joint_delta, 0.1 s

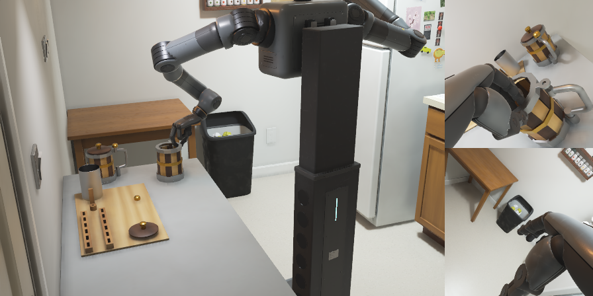R joints -29 61 57 134 80 -89 13, 374 -477 1343, 0 0 -100, 100 0 0, 96, tips 17 -13 122, 29 106 123, 6 107 125, -18 107 121. L joints 46 60 -84 99 -143 100 -31, 402 338 958, 0 21 -98, -5 -98 -21, 7, tips 18 -39 120, 25 -62 124, 6 -61 123, -14 -43 56. Torso joints 893. Base. Camera -1295 1072 1603, 82 -45 -34, -49 -87 -3

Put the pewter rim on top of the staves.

R500499500500500500499500 L509495484492505493508493t503477489i499517493m500517491r500501500 B500500500
